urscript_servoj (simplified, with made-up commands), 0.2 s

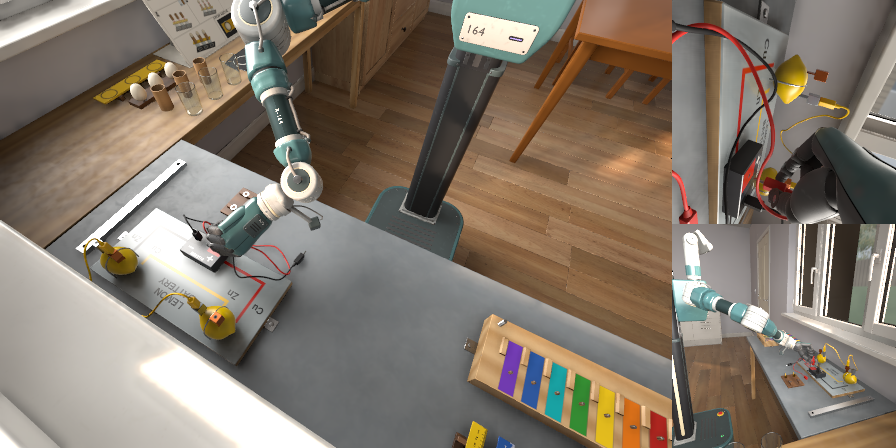R joints 70 46 -104 87 3 -75 42, 636 -348 86, 18 -87 -46, 98 21 -1, 1, tips 16 35 124, 16 57 126, 7 45 62, -10 43 56, -22 42 51. Torso joints 660. Base. Camera 829 17 636, -51 -24 -83, -44 90 1
servoj([1.2171, 0.8016, -1.8126, 1.5261, 0.0479, -1.3138, 0.7344])
rq_move(252)
set_thumb([0.016, 0.035, 0.124])
set_index([0.016, 0.057, 0.126])
set_middle([0.007, 0.045, 0.062])
set_ring([-0.010, 0.043, 0.056])
set_little([-0.022, 0.042, 0.051])
set_torso([0.660])
set_base([0.000, 0.000, 0.0000])

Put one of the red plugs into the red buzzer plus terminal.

servoj([1.2096, 0.7935, -1.8121, 1.5134, 0.0438, -1.3099, 0.7393])
rq_move(255)
set_thumb([0.018, 0.045, 0.121])
set_index([0.018, 0.047, 0.122])
set_middle([0.007, 0.045, 0.063])
set_ring([-0.010, 0.043, 0.055])
set_little([-0.021, 0.041, 0.051])
